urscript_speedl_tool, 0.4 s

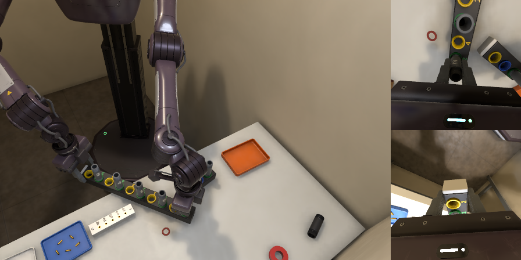R -299 789 458, 23 97 -8, 35 0 94, 45. L 22 746 330, 0 100 0, 30 0 95, 20. Camera 820, 5 77 64, 100 -7 0

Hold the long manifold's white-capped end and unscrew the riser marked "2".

speedl(in_tool([0.000, 0.000, 0.000, 0.00, 0.00, 0.00]), a=5) # right
rq_move(174) # right
speedl(in_tool([0.000, 0.000, 0.000, 0.00, 0.00, -1.92]), a=5) # left
rq_move(185) # left
